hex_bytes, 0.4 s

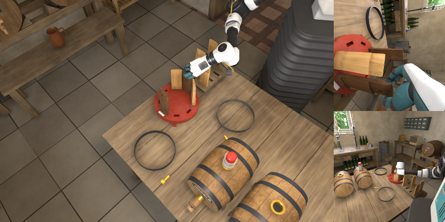R 68 939 806, -50 71 50, -70 2 -72, 26, tips 15 26 125, 24 67 125, 7 67 125, -10 40 63, -22 40 58. Base. Camera 1909, -4 85 52, 100 5 0

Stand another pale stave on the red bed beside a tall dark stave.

76980376C800800800BCD8008008008008008008008008008007FF81B800800800800800800
